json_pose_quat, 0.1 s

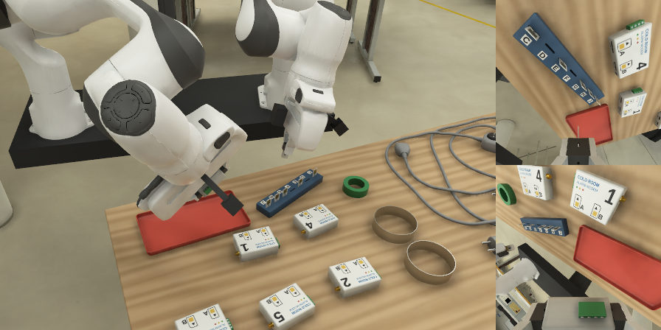R 673 1 147, -45 38 -81, 31 -78 -54, 55. L 575 183 128, 13 -29 -95, 98 -10 16, 0. Camera 1254 -74 610, -78 20 -59, 23 97 1
{"right": {"position": [0.673, 0.001, 0.147], "rotation": [0.250, -0.926, -0.215, 0.186], "gripper": 0.055}, "left": {"position": [0.575, 0.183, 0.128], "rotation": [0.152, 0.741, 0.653, -0.047], "gripper": 0.000}}

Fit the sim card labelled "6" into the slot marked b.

{"right": {"position": [0.674, 0.001, 0.147], "gripper": 0.045}, "left": {"position": [0.579, 0.168, 0.140], "rotation": [0.207, 0.785, 0.582, -0.047]}}
